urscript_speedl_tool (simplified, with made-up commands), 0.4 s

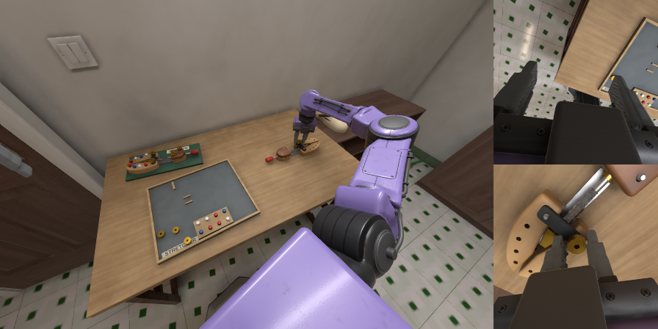R 264 544 636, 0 100 0, -98 0 18, 29. L -533 281 198, 0 100 0, 78 0 63, 94. Base. Head -39 49. Camera 598, 0 75 66, 100 0 0

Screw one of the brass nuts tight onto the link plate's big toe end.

right: speedl(in_tool([-0.001, 0.000, -0.001, 0.00, 0.00, 0.27]), a=5)
right: rq_move(255)
left: speedl(in_tool([0.000, 0.000, 0.000, 0.00, 0.00, 0.00]), a=5)
left: rq_move(0)
set_base([0.000, 0.000, 0.000])
set_head([0.00, 0.00])
